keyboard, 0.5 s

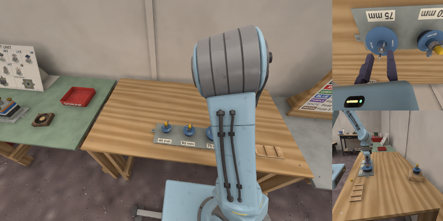R 233 553 375, -1 100 0, -100 -1 -6, 32. Base. Camera 652, 0 76 66, 100 0 0

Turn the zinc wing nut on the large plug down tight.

> d9 s12 q60
